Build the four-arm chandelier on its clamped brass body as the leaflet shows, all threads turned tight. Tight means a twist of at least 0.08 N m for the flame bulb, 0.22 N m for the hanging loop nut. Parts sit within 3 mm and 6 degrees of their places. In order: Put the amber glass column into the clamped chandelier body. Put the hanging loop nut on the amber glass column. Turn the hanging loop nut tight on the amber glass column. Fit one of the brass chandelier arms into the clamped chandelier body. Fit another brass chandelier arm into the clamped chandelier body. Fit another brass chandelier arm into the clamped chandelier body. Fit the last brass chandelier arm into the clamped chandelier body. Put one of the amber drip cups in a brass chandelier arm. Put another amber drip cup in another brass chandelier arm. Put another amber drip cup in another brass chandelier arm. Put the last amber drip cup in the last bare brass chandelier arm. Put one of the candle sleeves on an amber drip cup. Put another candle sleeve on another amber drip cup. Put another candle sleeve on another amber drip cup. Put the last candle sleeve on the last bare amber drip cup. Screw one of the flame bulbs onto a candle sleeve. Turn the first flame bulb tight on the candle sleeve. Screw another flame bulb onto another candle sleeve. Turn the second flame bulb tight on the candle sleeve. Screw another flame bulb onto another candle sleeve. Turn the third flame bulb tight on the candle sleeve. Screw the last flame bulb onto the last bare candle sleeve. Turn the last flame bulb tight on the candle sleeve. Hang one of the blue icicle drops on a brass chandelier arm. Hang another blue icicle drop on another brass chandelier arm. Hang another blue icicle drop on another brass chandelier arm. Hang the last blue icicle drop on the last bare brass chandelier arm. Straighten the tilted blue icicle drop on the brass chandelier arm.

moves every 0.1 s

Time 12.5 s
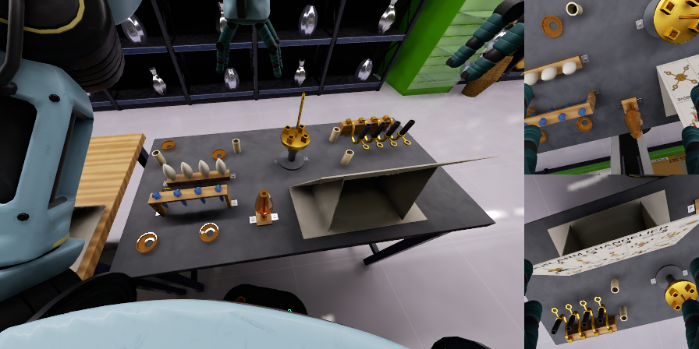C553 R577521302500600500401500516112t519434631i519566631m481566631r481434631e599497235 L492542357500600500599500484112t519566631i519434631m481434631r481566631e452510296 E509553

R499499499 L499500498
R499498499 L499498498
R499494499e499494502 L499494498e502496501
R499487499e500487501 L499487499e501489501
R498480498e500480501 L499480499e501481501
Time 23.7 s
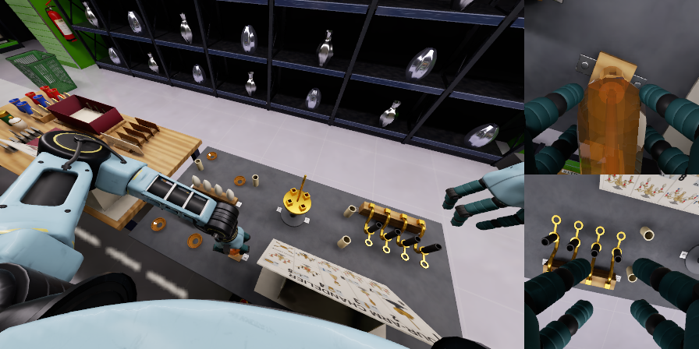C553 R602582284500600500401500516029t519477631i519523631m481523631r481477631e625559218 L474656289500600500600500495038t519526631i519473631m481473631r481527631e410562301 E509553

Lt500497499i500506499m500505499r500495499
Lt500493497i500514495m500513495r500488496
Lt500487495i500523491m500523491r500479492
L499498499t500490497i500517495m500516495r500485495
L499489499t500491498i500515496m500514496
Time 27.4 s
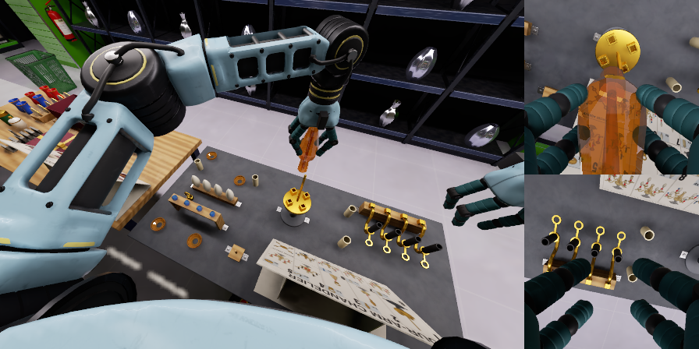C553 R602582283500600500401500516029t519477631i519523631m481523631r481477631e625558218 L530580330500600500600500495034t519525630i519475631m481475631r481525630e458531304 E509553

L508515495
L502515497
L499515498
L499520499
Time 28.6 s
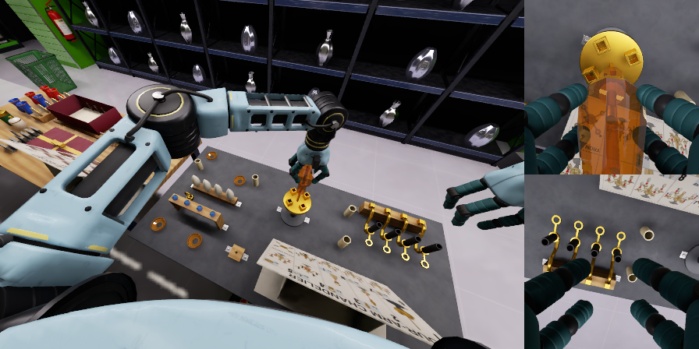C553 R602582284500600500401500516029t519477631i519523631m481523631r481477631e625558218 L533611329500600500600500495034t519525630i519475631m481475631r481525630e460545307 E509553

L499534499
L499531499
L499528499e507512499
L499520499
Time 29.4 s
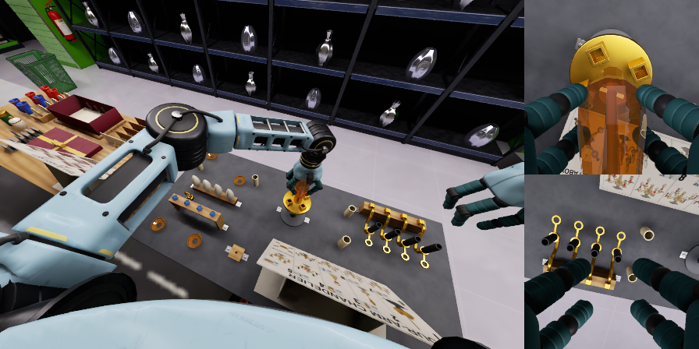C553 R602582284500600500401500516029t519477631i519523631m481523631r481477631e625559218 L533627329500600501600500495034t519525630i519475631m481475631r481525630e462552307 E509553

hold
L499501499t500493499i500512497m500511497r500489497
Lt500501500i500501500m500501500r500501500
Lt500502500i500498500m500498500r500502500
Lt500504500i500496500m500496500r500504500
Lt500510500i500489500m500489500r500510500
L499501499t500515500i500485500m500485500r500515500
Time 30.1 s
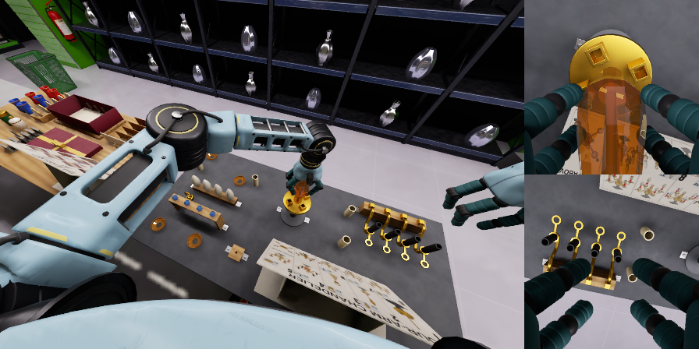C553 R602582284500600500401500516029t519477631i519523631m481523631r481477631e625558218 L533627329500600501600500495045t519531630i519470631m481470631r481530630e462552306 E509553

Lt500510500i500489500r500511500
Li500495500m500494500
Lm500499500r500501500
hold
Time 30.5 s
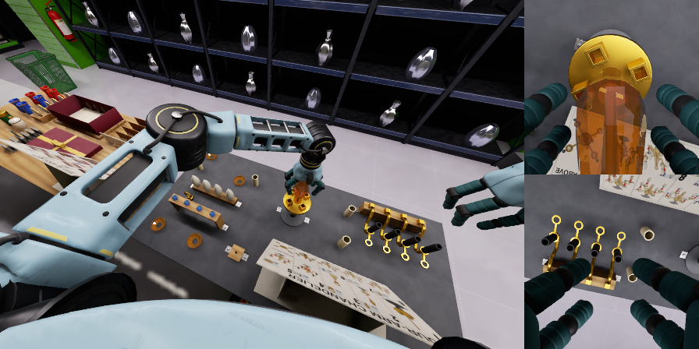C553 R602582284500600500401500516029t519477631i519523631m481523631r481477631e625558218 L533627329500600501600500495065t519540630i519460631m481459631r481540630e462552306 E509553

L499493499
L499482499
L499470499
L498462499
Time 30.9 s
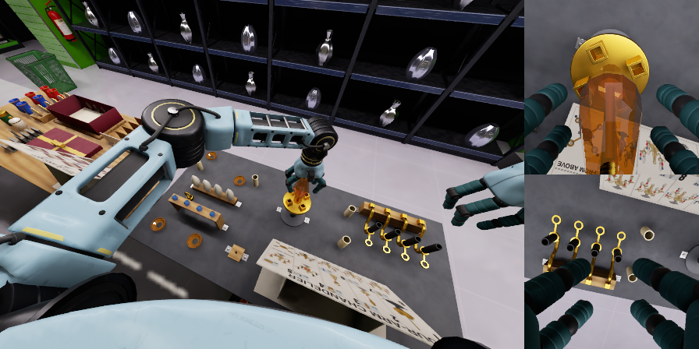C553 R602582283500600500401500516029t519477631i519523631m481523631r481477631e625558218 L533622329500600501600500495065t519540630i519460631m481459631r481540631e461550307 E509553

L495455500
L490448500499501500500
L478449502
L462457505499502499500
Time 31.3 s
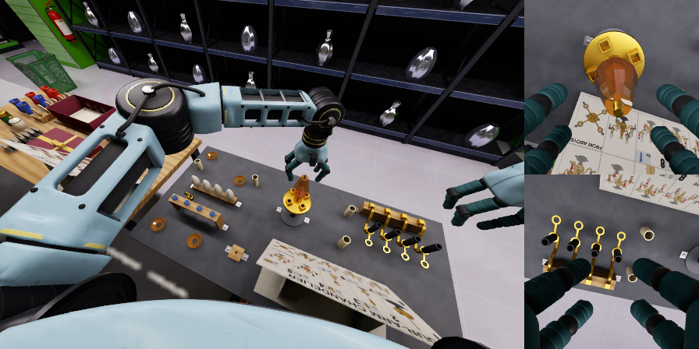C553 R602582284500600500401500516029t519477631i519523631m481523631r481477631e625559218 L530605329501600501600499494065t519540630i519460631m481460631r481540631e456541307 E509553

L448471507499502499500
L439484509499502499500
L435496510499502499500
L435504510499503499500
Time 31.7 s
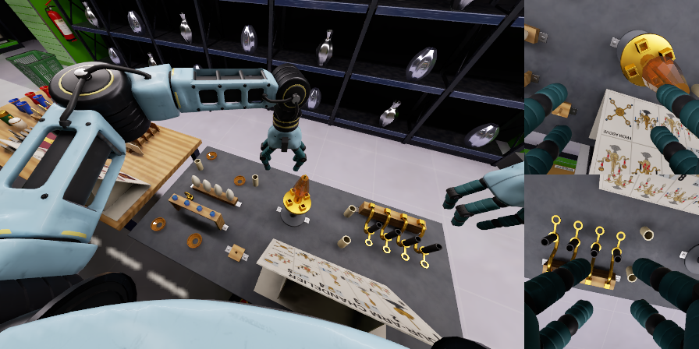C553 R602582284500600500401500516029t519477631i519523631m481523631r481477631e625559218 L511597333503600500600497492065t519540630i519460631m481460631r481540631e436537308 E509553

L436510510499503499500
L437515509499503499500e448506488
L437518509499503499500
L438520509498503499500
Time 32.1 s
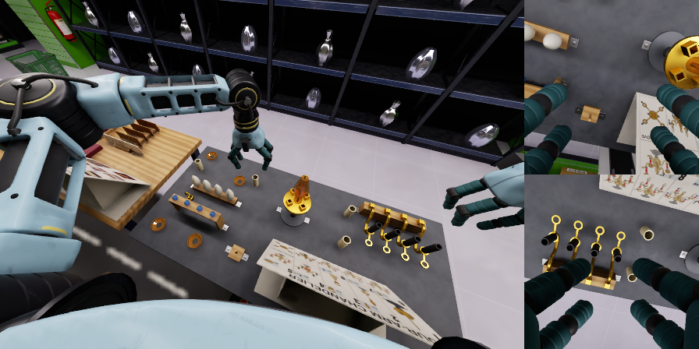C553 R602582284500600500401500516029t519477631i519523631m481523631r481477631e625559218 L489602337505600500599495488065t519540630i519460631m481460631r481540631e416540304 E509553

L438523509498503499500
L440525510
L441527510500502499500
L442529509500503499500
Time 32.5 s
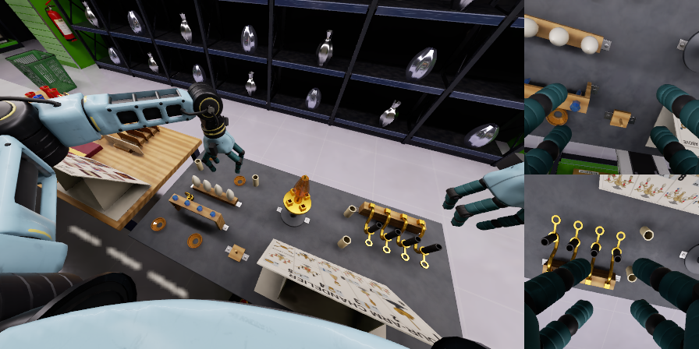C553 R602582284500600500401500516029t519477631i519523631m481523631r481477631e626559218 L468611341507600498599493485065t519540630i519460631m481460631r481540631e402545297 E509553

L444530508499503499500
L445532508499503499500
L446535508499503499500
L447537508500503499500e486509487
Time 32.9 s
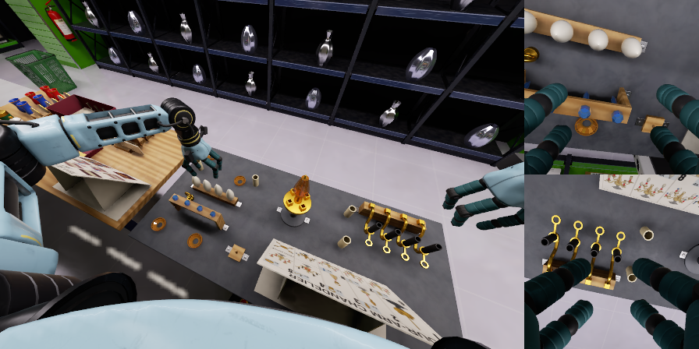C553 R602582284500600500401500516029t519477631i519523631m481523631r481477631e626559218 L448623344509600496598490481065t519540630i519460631m481460631r481540631e393550290 E509553

L449539507500502499500
L451540507500502499500
L454543506500502499500
L457546506
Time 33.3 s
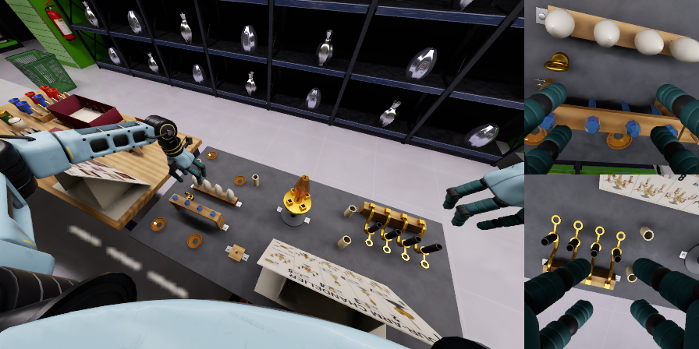C553 R602582284500600500401500516029t519477631i519523631m481523631r481477631e626559218 L430637347511599495597488478065t519540630i519460631m481460631r481540631e390554287 E509553

L461549505501502500500
L466550504
L474545502501501500500
L482536501
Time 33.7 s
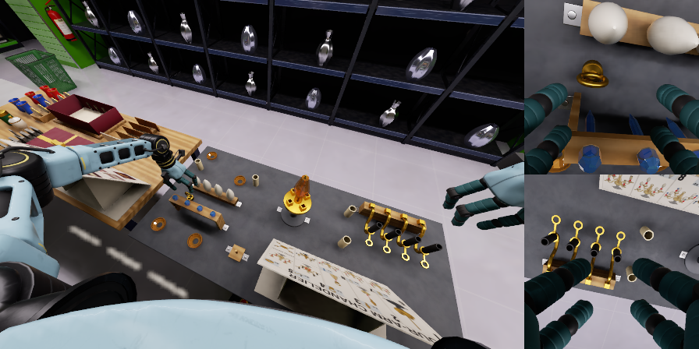C553 R602582284500600500401500516029t519477631i519523631m481523631r481477631e626559218 L417655349511599494596488476065t519540630i519460631m481460631r481540631e392561288 E509553

L490524500
L496512500
hold
hold
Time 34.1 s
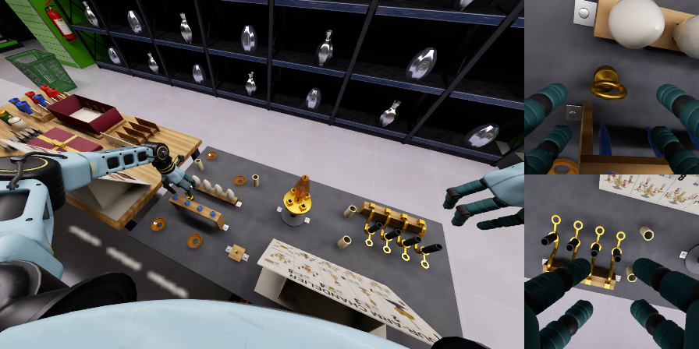C553 R602582284500600500401500516029t519477631i519523631m481523631r481477631e626559218 L415661349511599495596488476065t519540630i519460631m481460631r481540631e394564289 E509553

hold
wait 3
L501499499
hold
hold
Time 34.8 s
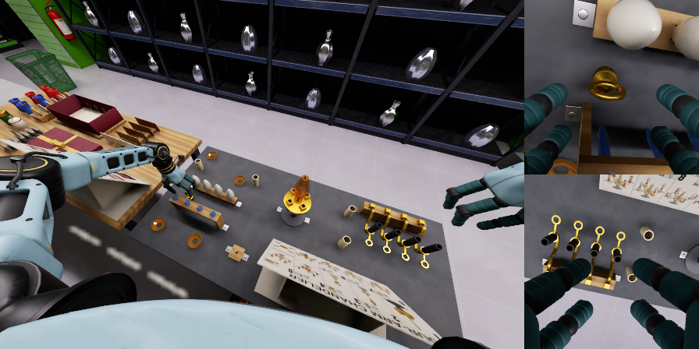C553 R602582284500600500401500516029t519477631i519523631m481523631r481477631e626559218 L415661349511599495596488476065t519540630i519460631m481460631r481540631e394564289 E509553

hold
L501509499500504502500t500493500i500506500m500506500r500493500
L501518500501507503500t500487500i500512500m500512500r500487500
L501527500501507503500t500487500i500512500m500512500
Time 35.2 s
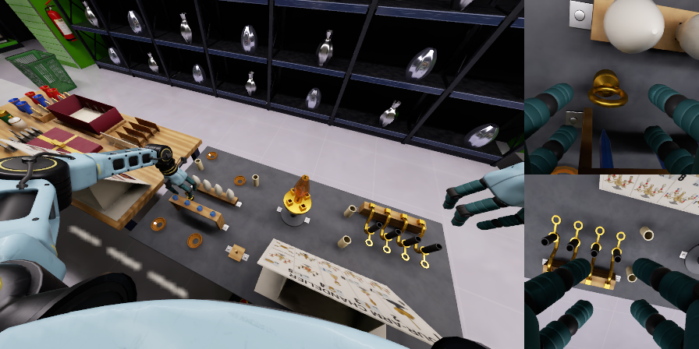C553 R602582284500600500401500516029t519477631i519523631m481523631r481477631e626559218 L415665350509599495595490471049t519532631i519467631m481466631r481532631e396566290 E509553

L501530500501505502500t500488500i500512500m500512500r500488500
L500529499t500490500i500511500m500512500r500490500
L500525499t500497500i500507499m500507499r500494499
L500520499t500497500i500504500m500504500r500497500
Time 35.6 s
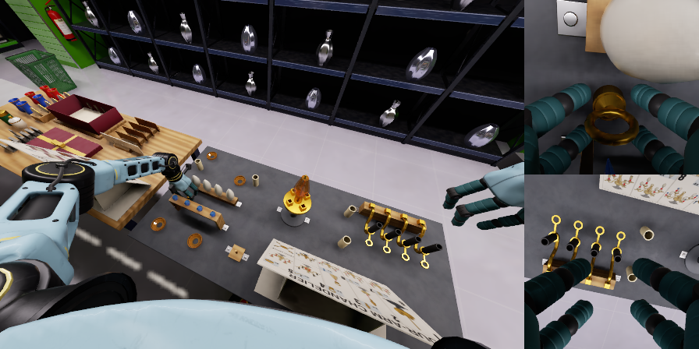C553 R602582284500600500401500516029t519477631i519523631m481523631r481477631e626559218 L415675349508600495594491468028t519522631i519478631m481478631r481522630e401572292 E509553

L500515499t500497499i500506498m500506498r500495499
L500509498t500490497i500515495m500514495r500486496
Lt500498500i500504500m500504500r500497500
L500500499t500494499i500510498m500509498r500491498
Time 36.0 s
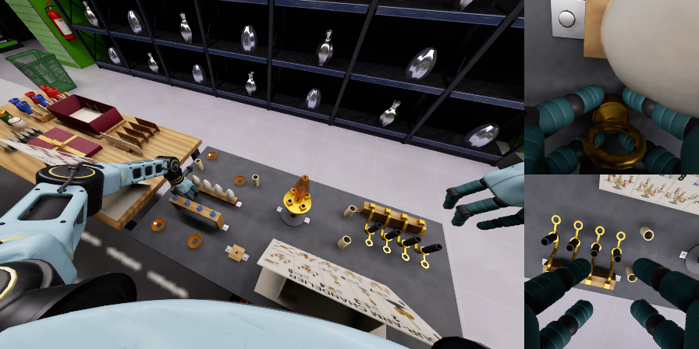C553 R602582284500600500401500516029t519477631i519523631m481523631r481477631e626559218 L416678349507600495594491468014t519516629i519486629m481486629r481514629e404575293 E509553

Lt500505502i500493503m500493503r500506503
Lr500506502
Lt500499501i500500502m500500502r500500502
Lt500497501i500503501m500503501
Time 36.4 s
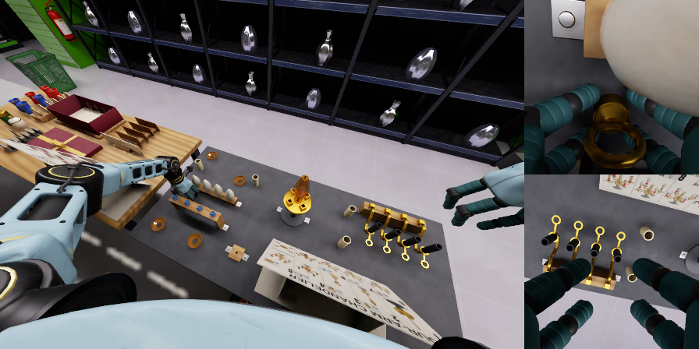C553 R602582284500600500401500516029t519477631i519523631m481523631r481477631e626559218 L415678350507600495595492468017t519517631i519484631m481484631r481516631e403575293 E509553

Lt500496500
Lt500496500i500504500m500505500r500495500
Lt500495500i500505500m500505500r500495500
Lt500495500m500505500r500495500
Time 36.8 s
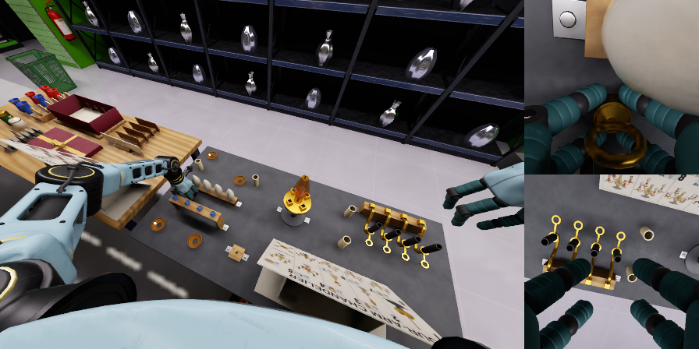C553 R602582284500600500401500516029t519477631i519523631m481523631r481477631e626559218 L415678350507600495595492468007t519512631i519489631m481489631r481511631e403575293 E509553

Lt500495500i500505500m500505500r500495500
Lt500497500i500505500m500505500r500495500
Lt500501500i500505500m500505500r500495500
Lt500497499i500504498m500505498r500495498
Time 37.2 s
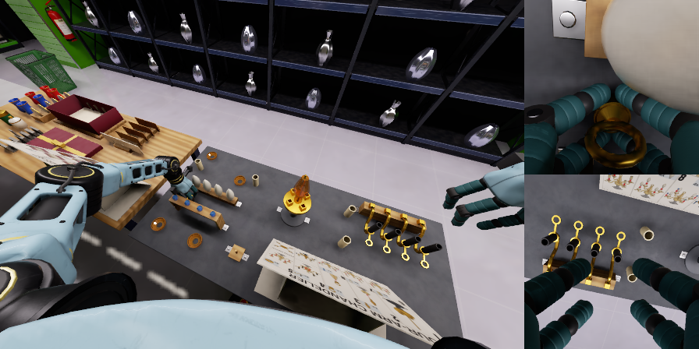C553 R602582284500600500401500516029t519477631i519523631m481523631r481477631e626559218 L415678350507600495595492468003t519511631i519492632m481492632r481508632e403575293 E509553

Lt500490496i500513494m500513493r500486493
Lt500484492i500521488m500521487r500478487
L500498499t500484492i500523487m500523486r500476486
L500487499
